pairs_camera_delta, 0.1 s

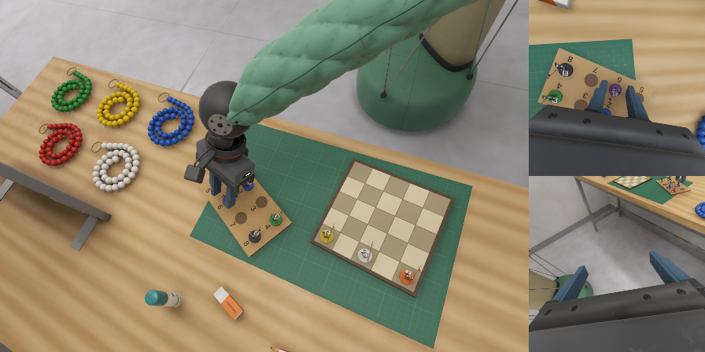R -38 -628 813, 50 86 8, -85 50 -15, 110. L -84 40 635, -12 69 72, -72 -56 41, 33. Camera 607, -19 -41 -89

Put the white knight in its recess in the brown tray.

R: position x=+1 y=-1 z=+0 | L: position x=+2 y=-20 z=-41 rotation rx=+0.0 ry=-0.2 rz=-0.5
